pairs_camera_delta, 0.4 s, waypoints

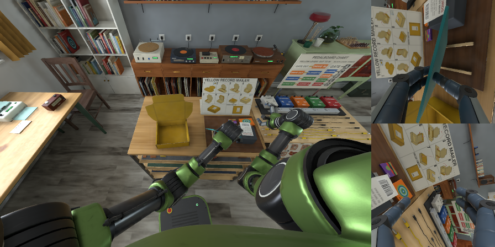R 491 -69 780, 4 -49 87, 28 -83 -48, 89, tips 0 -54 145, 12 53 147, -12 53 147. L 234 59 770, 20 -20 96, -12 97 22, 0, tips 0 6 142, 12 -8 146, -12 -10 146. Base. Head -10 54. Camera 833, 0 -59 -81

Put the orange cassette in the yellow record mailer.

R: position x=+80 y=-24 z=+2 rotation rx=-1.0 ry=+6.3 rz=+35.7 grip=+1 thumb thumb_x=+0 thumb_y=+0 thumb_z=+0 index index_x=+0 index_y=+0 index_z=+0 middle middle_x=+0 middle_y=+1 middle_z=+0 | L: position x=-87 y=-52 z=-47 rotation rx=+6.8 ry=+2.1 rz=-3.7 thumb thumb_x=+0 thumb_y=-20 thumb_z=-11 index index_x=+0 index_y=+26 index_z=-15 middle middle_x=+0 middle_y=+19 middle_z=-10 | base forward=+0 left=+0 turn_left=+0.0
